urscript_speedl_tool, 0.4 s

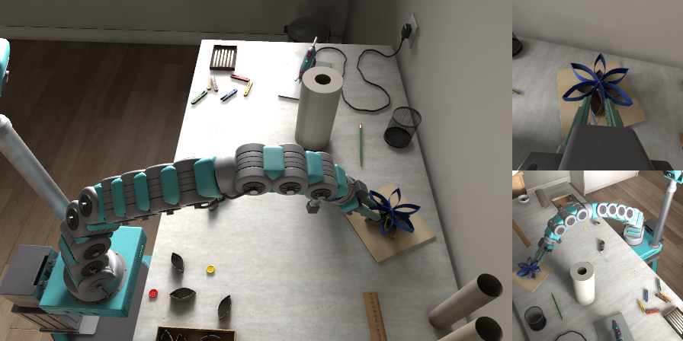R 294 808 467, 69 72 6, 9 0 -100, 25. Camera 895, 0 81 59, 100 0 0

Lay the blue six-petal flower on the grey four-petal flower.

speedl(in_tool([-0.026, 0.000, 0.043, 0.00, 0.00, 0.00]), a=5)
rq_move(178)
